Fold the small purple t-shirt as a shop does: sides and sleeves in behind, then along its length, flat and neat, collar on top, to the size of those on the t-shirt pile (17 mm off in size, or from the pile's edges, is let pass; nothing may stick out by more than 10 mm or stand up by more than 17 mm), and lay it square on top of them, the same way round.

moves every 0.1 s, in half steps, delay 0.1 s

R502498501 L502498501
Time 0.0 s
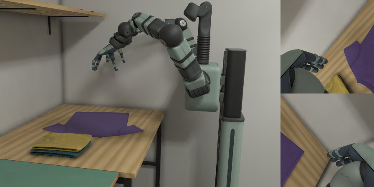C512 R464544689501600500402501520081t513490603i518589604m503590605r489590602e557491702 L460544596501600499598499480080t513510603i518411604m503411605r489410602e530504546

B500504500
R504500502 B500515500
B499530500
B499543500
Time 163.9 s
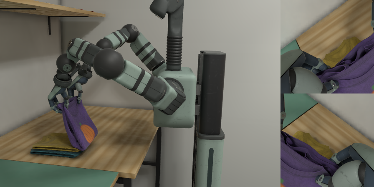C512 R433577564521591464406529520004t512532604i516548605m503549605r489548601e487503629 L427577535533591525594471481002t513466603i518451605m503451605r490452601e478524470

hold
hold
hold
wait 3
R487506505498500495500 L487506505498500495500
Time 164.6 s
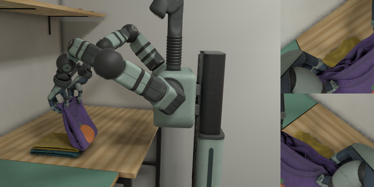C512 R433577564521591464406529520004t512532604i516548605m503549605r489548601e487503629 L427577535533591525594471481002t513466603i518451605m503451605r490452601e478524470

R472514507498500490500 L471514508498500490500
R464520509497498488500 L464520509497500488500
R464520509497498488500 L467520508497498488500
R470518507497500488500 L470518507496498489500e467510540
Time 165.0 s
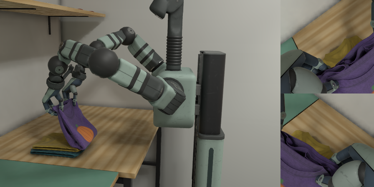C512 R426581566529588463409538518004t512532604i516548605m503549605r489548601e482508627 L420581537541588523591462482002t513466603i518452605m503451605r490452601e473524477

R472518507498500490500 L472518507498500490500e468510542
R472520507498500490500 L474520507498500490500e474502545
R474522507496500489500 L474520507496500489500e478496549
R475522506496500489500 L474520507496500489500e475500550
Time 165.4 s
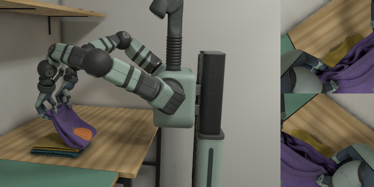C512 R419586567537584461413546517004t512532604i516548605m503549605r489548601e477513624 L413586538549584521587454483002t513466603i518452605m503451605r490452601e467525486

R476522508497500488500 L475522506498500490500e474508549
R477524506499500488500 L478524505499500488500
R478526505499500488500 L479524506497498488500
R480524504496500489500 L479526506496498489500
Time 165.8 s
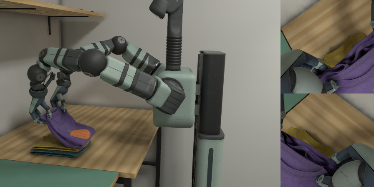C512 R414591568544581460417553517004t512532604i516548605m503549605r489548601e473519620 L409591539556580521583446484002t513466603i518452605m503451605r490452601e462527496

R481526506496500489500 L481526506496500489500
R483526507498500490500 L484526506498500490500
R484526506498500490500 L484524506498500490500
R485524504499500493500 L487524505499500493500
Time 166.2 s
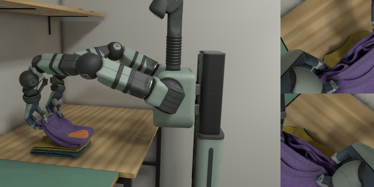C512 R410596569550576458422560516004t512532604i516548605m503549605r489548601e469526616 L404596539562576519578440485002t513466603i518452605m503451605r490452601e458532509

R488524503499500493500 L488524505498500495500
R489524504498500495500 L489524504498500495500
R489524504498500495500 L489524504498500495500
R490524506498500495500 L491524505498500495500
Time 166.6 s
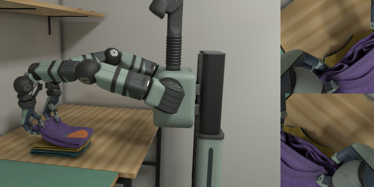C512 R407602569554573458425565515004t512532604i516548605m503549605r489548601e467533611 L401602540566573518575436486002t513466603i518452605m503451605r490452601e456538518

R492524503498500495500 L494522504500500496500
R494524504500500496500 L496522503500500496500
R495520502 L497522501
R499512502 L499512502
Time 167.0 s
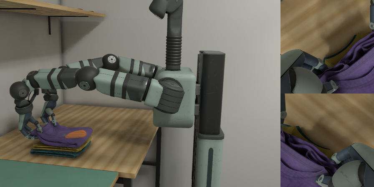C512 R405607570556571458427567514004t512532604i516548605m503549605r489548601e465540608 L399607541568571518573433486002t513466603i518452605m503451605r490452601e454545522

L504502502500500500500
Le498514508
hold
L504500500
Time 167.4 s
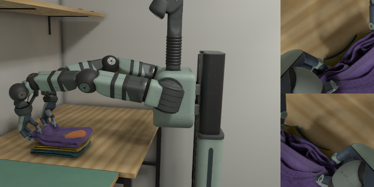C512 R405608570556571458427566515004t512532604i516548605m503549605r489548601e465540608 L399607541568571518573433486002t513466603i518452605m503451605r490452601e454546523

hold
R504498502498500499500
hold
hold
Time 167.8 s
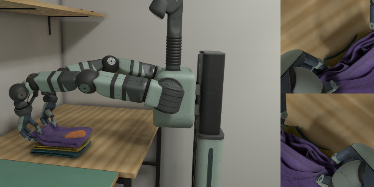C512 R405607570556571457427567514004t512532604i516548605m503549605r489548601e465540608 L399607541568571518573433486002t513466603i518452605m503451605r490452601e454546523

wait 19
R504500502
R504504502 L504504500
R504508502 L504508500
R502510501 L504510500
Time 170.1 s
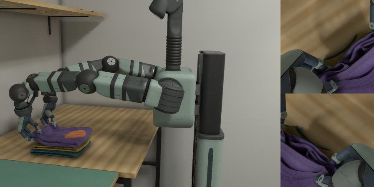C512 R404608570556571457427567514004t512532604i516548605m503549605r489548601e465541608 L399609541568571518573433486002t513466603i518452605m503451605r490452601e454547523

R502510501 L504508502
R504510502 L504510502
R504508502i501487495 L504508500
R506504501t503514494i501491496m500497498 Lt501489496i499508497m500504499r500499500
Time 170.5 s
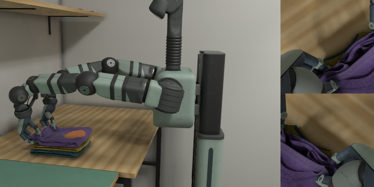C512 R404610570556571457427567514004t512532604i517548605m503548605r489548601e464543608 L398611541568571518573433486002t513466603i518452605m503451605r490452601e454548523

R509500500t501505499i501497499m500499500r500501501 L507498499t500499499i499502499m500501500r500498501
R509498500t500495500i500505500m500504500r500505501 L509496500t499508501i500495500m500496500r500493501
R509496500t500497500i500502500m500501500r500502501 L512494499t500506501i500498500m500499500r500497501
R509494500t500493500i500505500m500505500r500504500 L512494499t500509501i500494500m500495500r500495500
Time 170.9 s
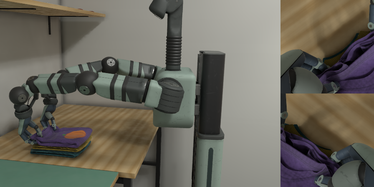C512 R405610570556571457427567514009t513529604i518551605m503550605r489551602e465541609 L399610541568571518573433486010t513471604i518449605m503448605r490447602e454547523

R509494500t500496501i500502500m500502501r500501500 L509494500t500505501i500497501m500498501r500499500
R506494501501500503500t500495501i500504500m500505501r500504500 L507494499t500506500i500495500m500495500r500495500
Rt500499500i500501500m500502500r500502500 L504494500500500504500t500501500i500499500m500498500r500498500
R501496503502500505500t500496500i500504500m500504500r500505500 L502496501501500507500t500504500i500496500m500495500r500495500
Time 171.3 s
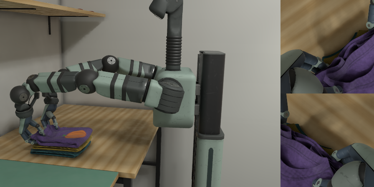C512 R405609569556572458426566514017t512524605i518554605m503554605r489554602e465540609 L399609541567572518574435485020t513477604i518444605m503444605r490444602e454546522

R498496504503500508500t500500499i499500500m500500499r500501500 L502496501503500508500t500501500i500499500m500498500r500499500
R496496503501500512500t500497500i500503500m500503500r500503500 L499498502502500510500t500504500i500495500m500496500r500496500
R495496502501500512500t500499500i500501500m500501500r500501500 L495498502501500512500t500501500i500499500m500499500r500499500
R494496504503500512500t500496500i500504500m500504500r500504500 L494498504503500512500t500504500i500496500m500496500r500496500
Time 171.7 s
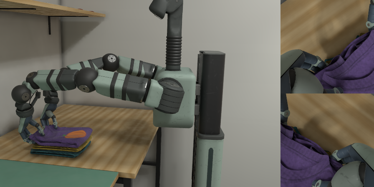C512 R404609570550576459421560515022t512522605i518557605m503557605r489557602e465538611 L398609541561577519579441484026t513480604i518441605m503441605r490441602e454544519

R491496505503500512500t500499500i500501500m500501500r500501500 L495498502503500512500t500502500i500499500m500499500r500499500
R491496505503502512500t500496500i500504500m500504500r500504500 L495498502503500512500t500505500i500496500m500496500r500495500
R494498504503500512500t500499500i500501500m500501500r500501500 L494498504503500512500t500502500i500499500m500499500r500499500
R494498504503500512500t500496500i500504500m500504500r500504500 L495498502503498512500t500504500i500496500m500496500r500496500
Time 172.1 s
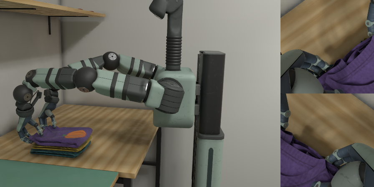C512 R401609570543581460417553517028t512519605i518560606m503560605r489560602e466535613 L395609541555581521583447483033t512484604i518438605m503438605r490437602e454543513

R494498504501500512500t501499500i500501500m500501500r500501500 L495498502503498512500t500501500i500499500m500499500r500499500
R494498504501500512500t501496500i500504500m500504500r500504500 L496498503501500512500t500504500i500496500m500496500r500496500
R494500504501500512500t500499500i500501500m500501500r500501500 L496498505501500512500t500501500i500499500m500499500r500499500
R494500504503500512500t500495500i500504500m500504500r500504500 L496498505503500512500t500504500i500496500m500496500r500496500
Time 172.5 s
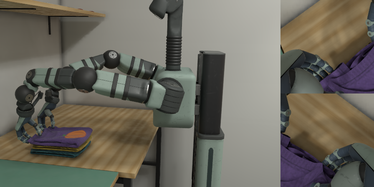C512 R399609571536585461412545517034t513517605i518563606m503563605r489563602e466534615 L393609542548585522588455483039t512486604i518435605m503435605r490434602e455542506

R495500502503500512500t500499500i500501500m500501500r500501500 L495500502503500512500t500501500i500499500m501499500r500499500
R495498502501500512500t500496500i500504500m500504500r500504500 L495502502504500511500t500505500i500496500m501496500r500496500
R494498504501500512500t500493500i500506500m500506500r500506500 L496500503502500510500t500506500i500494500m500494500r500494500
Rt500491500i500508500m500508500r500508500 L499498502501500507500
